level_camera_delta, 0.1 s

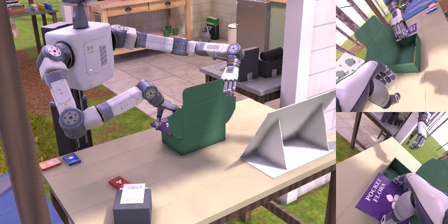R -36 764 1620, 1 100 2, 80 -2 60, 96, tips 15 -12 123, 21 104 125, 4 103 125, -13 103 121, -28 97 106. L 244 725 1834, -6 99 -12, 39 13 91, 36, tips 15 -22 124, 21 -72 125, 4 -73 125, -13 -73 122, -27 -75 109. Base. Camera 880, -2 40 92, 100 5 0

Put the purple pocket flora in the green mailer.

R549500523500505500490t499543503i499478504m500485500r500494501l500500500 L500500500500500500499t499500500i500501500r500500500l500500500 B500500500
